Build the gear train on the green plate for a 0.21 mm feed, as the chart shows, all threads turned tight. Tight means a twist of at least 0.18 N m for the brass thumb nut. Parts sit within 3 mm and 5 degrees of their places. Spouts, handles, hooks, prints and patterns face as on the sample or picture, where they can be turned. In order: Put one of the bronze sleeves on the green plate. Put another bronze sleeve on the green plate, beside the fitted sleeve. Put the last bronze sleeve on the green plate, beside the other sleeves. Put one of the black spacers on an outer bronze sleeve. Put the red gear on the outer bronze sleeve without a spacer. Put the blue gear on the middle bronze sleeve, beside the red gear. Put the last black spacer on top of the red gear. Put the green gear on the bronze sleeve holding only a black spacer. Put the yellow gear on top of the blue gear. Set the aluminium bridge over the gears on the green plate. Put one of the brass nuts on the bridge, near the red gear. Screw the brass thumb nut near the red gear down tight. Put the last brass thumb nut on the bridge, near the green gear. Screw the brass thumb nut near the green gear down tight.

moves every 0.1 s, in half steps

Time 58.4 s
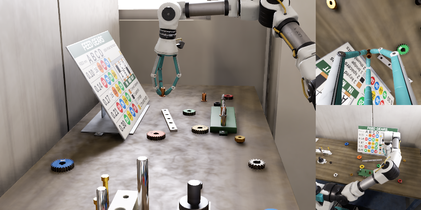C516 R507592610488599509525512404011t500490699i512506699m489506699e606520602

R590440398512544541500m514493495e637492515
R604450381498552529500e614492503
R612462372485558516500e591490494
R617472368477562509500e577488487
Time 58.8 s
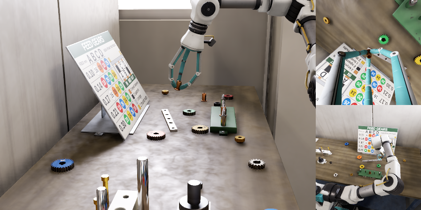C516 R522583592471594519494517402011t500490699i512506699m489507699e629517603

R619482367473564505500
R617488368471564498500
R608498377467560484500
R593506391465554469500
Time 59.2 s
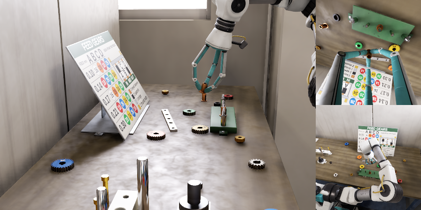C516 R542581569476596514458502409011t500490699i512506699m489507699e639513598

R571516414468544461500t500509497i485494495m515493494
R549520437474532462500
R528526463482520472500
R514528481
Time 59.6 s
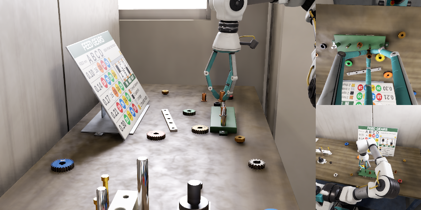C516 R553585557497600502439500421011t500490699i512507699m489507699e635508594

R507522493
hold
hold
hold
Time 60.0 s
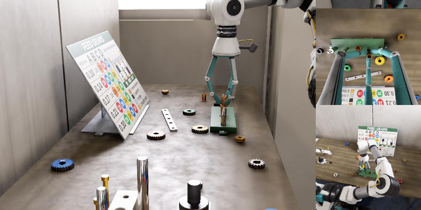C516 R554588556500600500438500421011t500490699i512507699m489507699e634508595

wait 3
R500502500
R502508501
R502514501
R503516499
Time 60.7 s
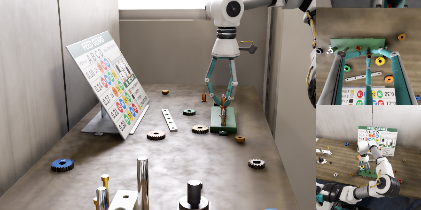C516 R554589556500600500438500421011t500490699i512507699m489507699e634509595

R501510498
hold
hold
hold
R502508497e495512511
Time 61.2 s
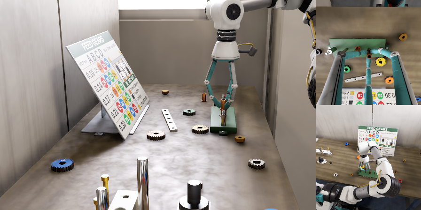C516 R554591556500600500438500421011t500490699i512507699m489507699e634509596

R502518497e491514514
R501532498e489516517
R501540498i484493494m516493494e488516516
R501540498
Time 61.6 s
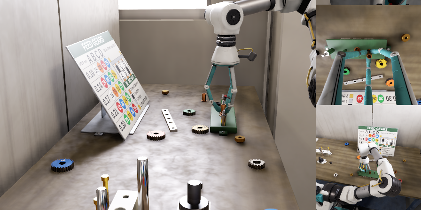C516 R554596556500600500438500421011t500490699i512507699m489507699e632510597

R502532497
R501518498
R502506497
hold
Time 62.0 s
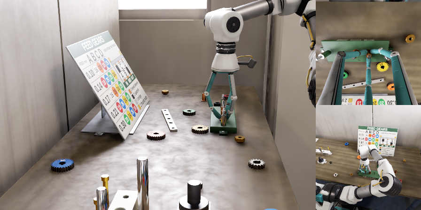C516 R554600556500600500438500421011t500490699i512507699m489507699e631511598

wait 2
R501500498t500504499i492497497m508497497
Rt500501500i500500501m500500501
Rt500499500i501500500m499500500
R501498498t500498500i501501500m499501500
R501484498t500498499i501501499m498501499
R502466497t500497500i502501500
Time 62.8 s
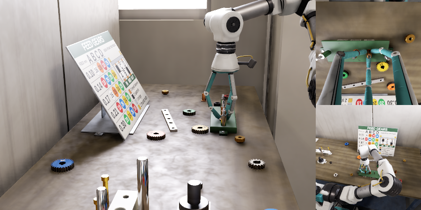C516 R554599557500600500438500421016t500488699i514508699m487508699e631511598

R502442497t500491500i507504500m493504500
R501426498502500501500t500491501i506503500m494503500
R502426508505504508500i503502500
R502438523509508515500m499500500
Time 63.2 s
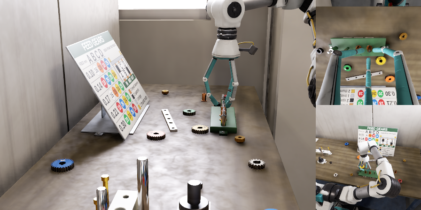C516 R553588557498600501437499422031t500479700i520511700m481512699e635509596

R504454550515520528500t500499500e570528509
R502466579520530536500
R497476614520542536500
R491482638515550528500
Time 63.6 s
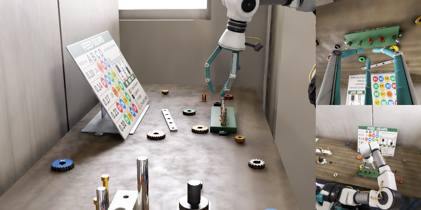C516 R552582573480597514425493435031t500478699i519511700m481511699e648514597

R486490654509554520500
R484498660503556514500
R485506663501556510500
R485512663497556508500e489518517
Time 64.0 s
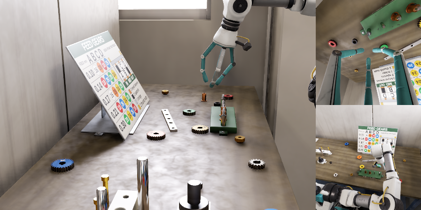C516 R549582601477595522408487462031t500478699i519511700m481511699e654519598

R482520659486556496500e458516525
R482528652475552484500e424518535
R483538629464542475500
R485542599463532472500
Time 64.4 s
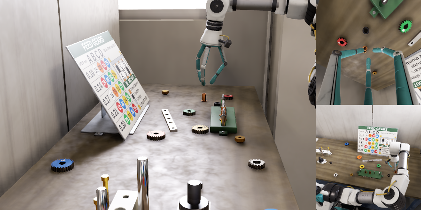C516 R547588626492599510401493492031t500478699i519511700m481511699e644521603

R492540561471520479500
R497534531484510488500
R500522507
hold
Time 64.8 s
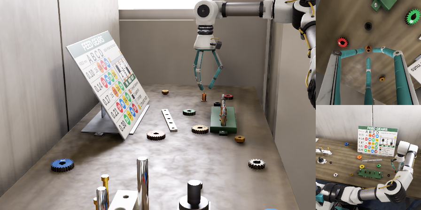C516 R547594632500600500400500499031t500478699i519511700m481511699e634524607

hold
hold
R501496498500502500500
hold
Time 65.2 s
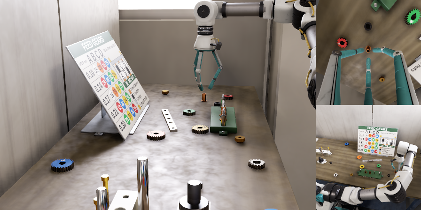C516 R546594631500600500400500500031t500478699i519511700m481511699e634524606

hold
hold
R504506498
R504518498
R504538498500498500500
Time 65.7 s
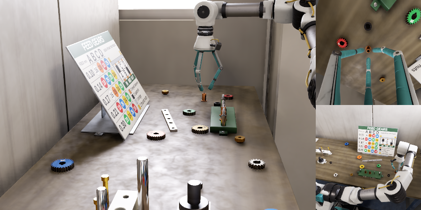C516 R547596632500600500400500500031t500478699i519511700m481511699e634524607

R501550498
R502548497
R502536497
R502518497
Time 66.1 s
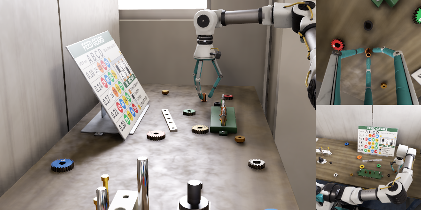C516 R547604632500600500400500499031t500478699i519511700m481511699e634527608

hold
hold
hold
hold
Rt500505500i496497500m504497500
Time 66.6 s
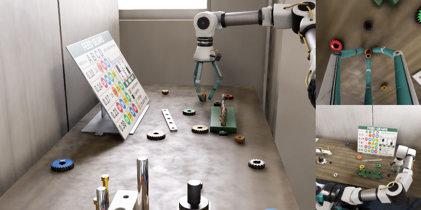C516 R547605632500600500400500499031t500478699i519511700m481511699e634528609

hold
Rt500505500i496497500
Rt500505500i495498500m504498500
Rt500505500i495498500m504498500
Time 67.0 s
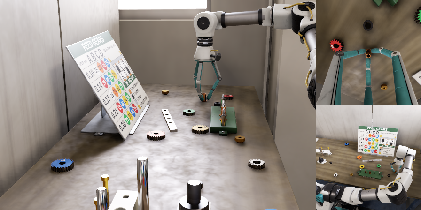C516 R547605632500600500400500499017t500485700i513508700m486508699e634528609

Rt500505500i495498500m504498500
Rt500505500i496497500m504498500
Rt500501500i499499500m501500500
Rt500504498i494496497m506496498
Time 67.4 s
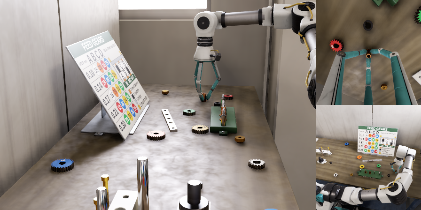C516 R547605632500600500400500499014t500487700i512507700m488507700e634528609

Rt500508496i488493494m511493495
Rt500512496i485491494m514491494
Rt500511496m514493494
R504490498
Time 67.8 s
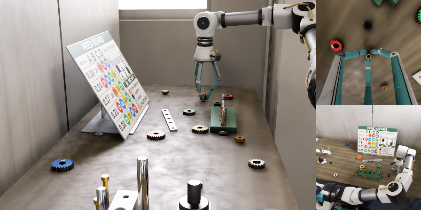C516 R547605632500600500400500499011t500489699i510507699m489506699e634528609

R502480497
R504458493505498503500i486491494
R504436486512496507500
R511420467523486517500
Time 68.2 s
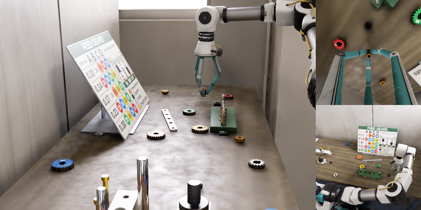C516 R547598631498600504400498498011t500489699i511507700m489507699e636525607

R520414439536474525500e586480472
R524422413542460527500e600486469
R527434397538452519500e586492472
R526448384527444505500e558496480
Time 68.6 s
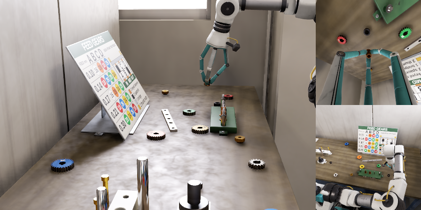C516 R549585618481595524405487473011t500489699i511507700m489507699e651521601

R527462371516436493500e534500488
R529472364509430486500e517504496
R528482366503430483500e503506502
R526494377495436478500e481506512
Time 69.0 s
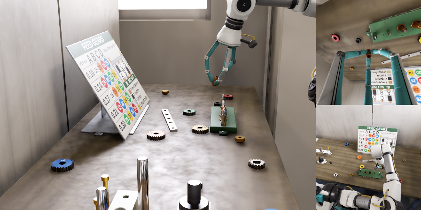C516 R554581595478595521423497437011t500489699i511507700m489507699e656520599

R519504391483442468500
R512512413474452462500
R506518438471464463500
R504524460477478473500
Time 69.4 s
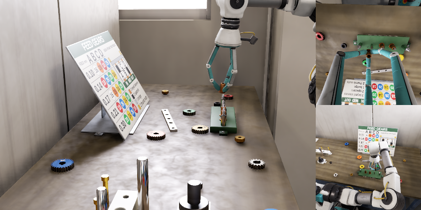C516 R557584580495600504442501418011t500489699i511507700m489507699e647519601

R504526479486488484500
R502524489
hold
R502504497t500509498i485491494
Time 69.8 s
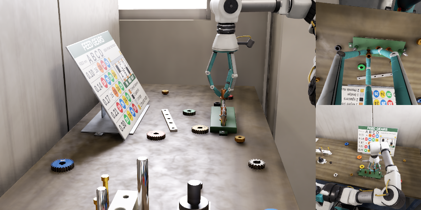C516 R557588578500600500445500416011t500489699i511507700m489507699e643520603

hold
hold
hold
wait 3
R500496500
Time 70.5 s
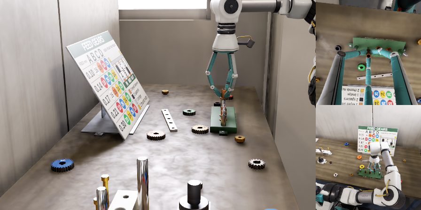C516 R557588578500600500445500416011t500489700i511507700m489506699e643520603

hold
hold
hold
R501504498
R501510498
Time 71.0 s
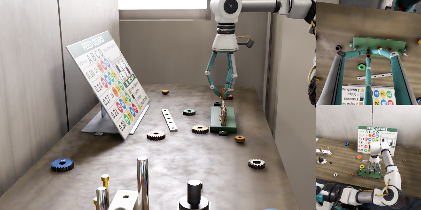C516 R557588579500600500445500416011t500489700i511507700m489506699e643520603

R501514498
R501514498
R501510498
hold
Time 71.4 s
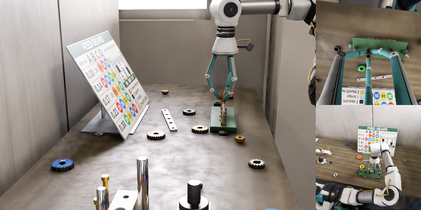C516 R557591579500600500445500416011t500489700i511507699m490506699e643521603

hold
hold
hold
R501506498
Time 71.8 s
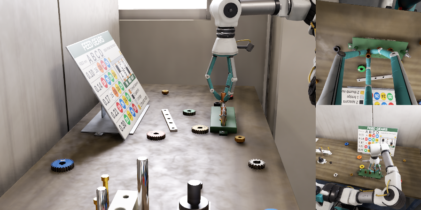C516 R557591579500600500445500416011t500489700i511507699m490506699e643521604

R501516498
R501532498
R501542498
R503542499
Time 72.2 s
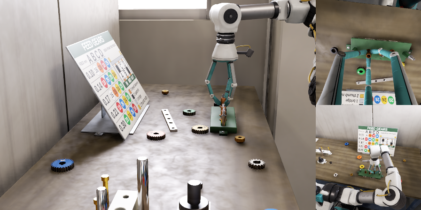C516 R557597578500600500445500416011t500489700i511507700m490507699e643523605

R501534498
R501518498
hold
R501500498
hold
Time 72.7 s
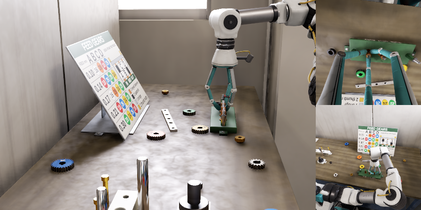C516 R557600579500600500445500416011t500489699i511507700m490507699e642524606

hold
R501500498t500505498i492496497m506497498
Rt500499500i500500501m500500501
Ri501500500m499500500
R501498498t500498500i501500500m499501500
R501486498t500498500i501501499m498501499
R501470498t500497500i502501500m498501500
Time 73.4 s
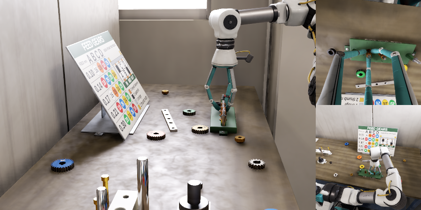C516 R557600579500600500445500416017t500486699i514508700m488508699e642524606

R501446498t500491500i507504499m492504500
R504430498t500490500i508505500m491504501
R503428502503498502500i506503500e508488491
R505438510507494507500m497501500e517500496
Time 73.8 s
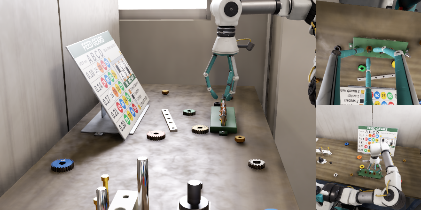C516 R557589579499600501446500416036t500476700i521512700m479512700e643521603

R503456533513482513500t500499500
R506470558518470516500
R506484589519456512500
R504496609515448502500
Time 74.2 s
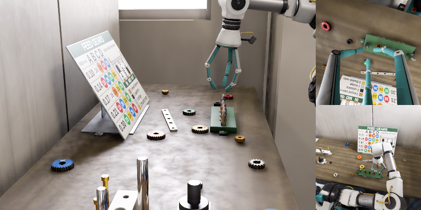C516 R557584591490599509462504407036t500475700i521512700m479512699e649526605

R501512619509444494500
R500526613503446488500
R500542594493454484500
R499552573486466481500e470532521
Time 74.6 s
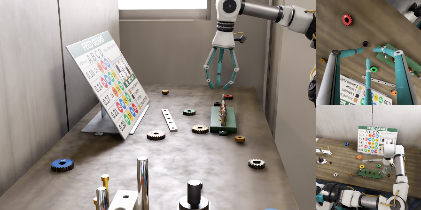C516 R557589610494600505492505400036t500475700i522512700m479512699e649536610

R498552544486480484500e475510510
R501540522492490490500e487498501
R502520504e496498500
Re502502501
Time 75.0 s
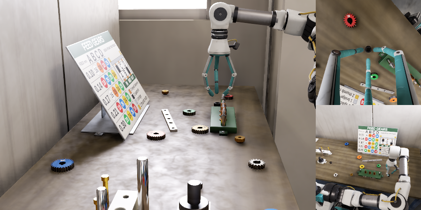C516 R557596614500600499499499400036t500475700i521512700m479512699e646537611

hold
R502498497
hold
hold
R501510498500502500500
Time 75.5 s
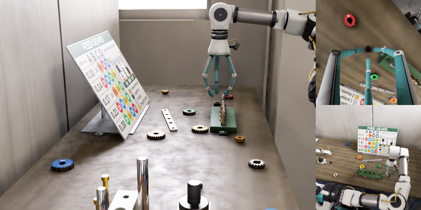C516 R557596614500600500499500400036t500475700i521512700m479512699e646537611

R501524498502506501500
R501542498502510501500
R502548497502512501500
R502542497500510500500
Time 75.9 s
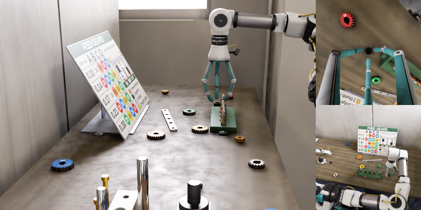C516 R557603614500600500494500400036t500475700i521512700m479512699e647539612

R501530498
hold
R502504497
hold
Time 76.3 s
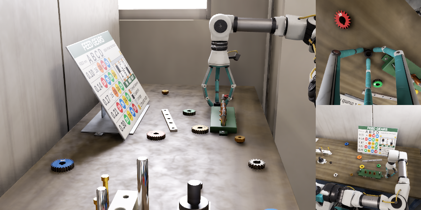C516 R557606614500600500492500400036t500475700i521512699m479512699e647540612

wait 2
Rt500505500i496498500m504498500
hold
Rt500505500m504498500
Rt500505500i496498500m504498500
